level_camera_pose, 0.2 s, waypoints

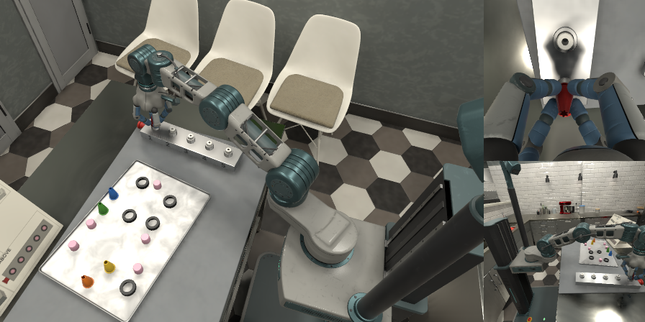R -259 912 862, -3 100 2, -93 -2 -38, 20, tips 0 -19 157, 19 0 157, 0 20 157, -20 0 157. Base. Camera 993, 4 79 61, 100 -5 0
R435728466497600502407498462020t500500500i500500500m500500500r500500500 B500500500

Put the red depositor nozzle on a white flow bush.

R435728466497600502407498462006t500500499i498500500m500499500r501500500
